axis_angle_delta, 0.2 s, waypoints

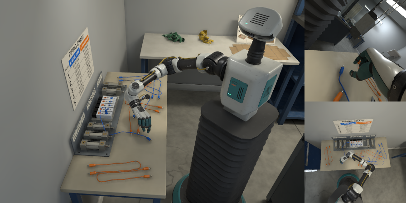R 360 -320 933, 23 41 -88, 4 90 43, 14, tips 15 27 125, 15 67 125, 7 44 74, -10 40 66, -21 39 60. Base. Camera 960 396 1864, -53 -59 -61, -75 66 2

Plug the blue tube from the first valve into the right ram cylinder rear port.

position: 0.0 0.1 0.0; rotation: 0.09 -0.32 -0.94 0.4; gripper: 1.3; thumb: 0.0 0.0 0.0; index: -0.1 0.0 0.0; middle: 0.0 0.0 -0.1; ring: 0.0 0.0 0.0; little: 0.1 0.0 -0.1
base: -1.7 -3.0 4.0
